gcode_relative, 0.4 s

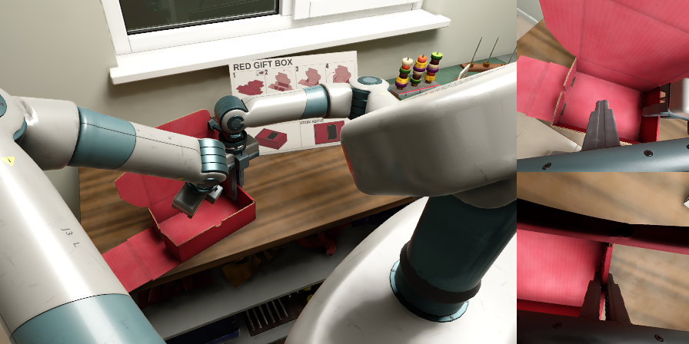R 590 -206 37, 0 1 -100, -9 -100 -1, 8. L 568 -59 122, 48 -12 -87, 27 -92 28, 0. Base. Camera 35 236 751, 54 -51 -67, -69 -72 0

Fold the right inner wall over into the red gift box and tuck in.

T1 G91 G1 X0.0 Y0.0 Z0.0 A0.0 B0.0 C0.0 S5.0
T2 G91 G1 X-16.8 Y-33.4 Z2.6 A6.2 B-10.2 C-24.8 S0.0
